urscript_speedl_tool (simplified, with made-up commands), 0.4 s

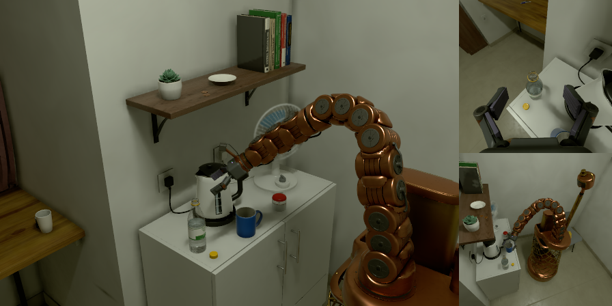R -75 777 1396, -80 60 -3, -3 0 100, 96. Camera 1042, -1 42 91, 100 2 0

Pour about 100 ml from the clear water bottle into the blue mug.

speedl(in_tool([-0.076, -0.008, 0.135, 0.00, 0.00, 0.00]), a=5)
rq_move(0)
